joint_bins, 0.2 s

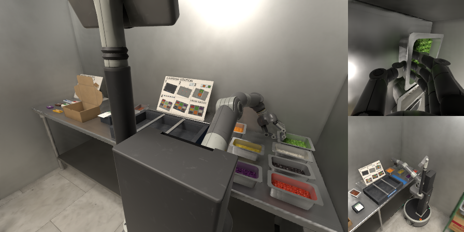R joints -5 58 -24 48 -45 85 63, 798 -231 59, 2 -64 -77, 2 -77 64, 0, tips 0 -5 172, 30 17 177, 0 17 177, -30 17 177. Torso joints 604. Base. Camera -276 -113 572, 78 48 -40, 53 -85 1

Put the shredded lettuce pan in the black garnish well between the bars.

125 127 125 130 125 127 131 0 128 128 128 128 128 128 128 128 128 128 128 128 128 128 128 128
